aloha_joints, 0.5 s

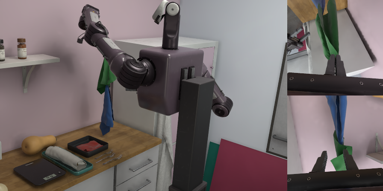R joints -36 27 9 138 -9 -19 29, 477 -225 1223, 96 24 -17, -24 97 0, 40. L joints 116 -5 -98 33 -67 53 37, 619 -137 1452, 2 -69 -72, 92 -27 28, 2. Torso joints 941. Base. Camera -739 1156 1708, 60 -75 -27, -77 -64 6
[2.027, -0.095, -1.704, 0.569, -1.170, 0.927, 0.639, 0.02, -0.630, 0.471, 0.152, 2.417, -0.156, -0.326, 0.499, 0.36, 0.941, 0.000, 0.000, 0.000]

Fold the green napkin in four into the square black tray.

[2.027, -0.095, -1.705, 0.569, -1.170, 0.928, 0.639, 0.03, -0.630, 0.471, 0.152, 2.417, -0.156, -0.326, 0.499, 0.36, 0.941, 0.000, 0.000, 0.001]
